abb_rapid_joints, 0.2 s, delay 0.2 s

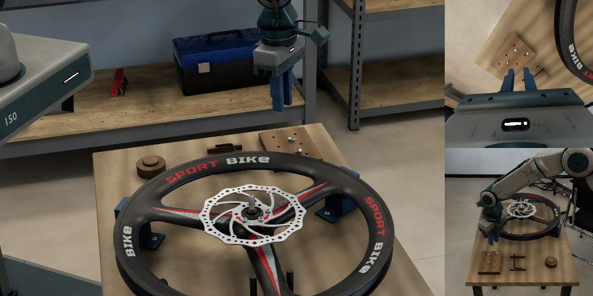R joints -15 47 -3 83 2 48 20, 649 135 123, 4 0 -100, -14 -99 0, 20. Torso joints 555. Camera 1099 -1018 745, -39 77 -50, 90 42 -5
MoveAbsJ [-14.8,46.5,-2.6,83.1,1.7,48.2,19.7], vmax, fine, tool0;
g_MoveTo 20.2;
Set_torso [555.3];

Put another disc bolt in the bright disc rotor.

MoveAbsJ [-16.4,52.5,0.2,83.5,-1.1,41.4,12.9], vmax, fine, tool0;
